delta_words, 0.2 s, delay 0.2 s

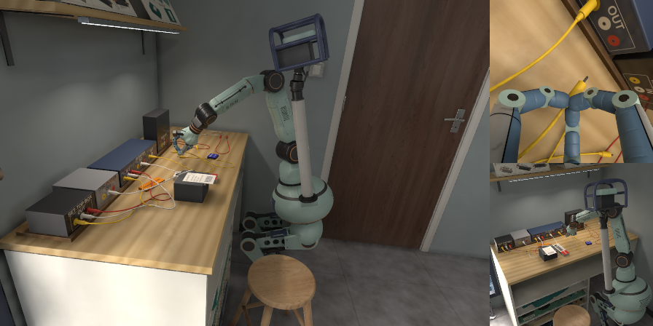R -284 511 1301, -54 82 18, -14 -31 94, 1, tips 0 -11 133, 5 2 130, -8 6 134. Base. Camera 569, 3 39 92, 100 -7 0

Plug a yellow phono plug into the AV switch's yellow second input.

R left 27 up 34 near 80 tipaway 6 ccw 3 tipleft 3 close 1t500509493i491496494m513491488 B500500500
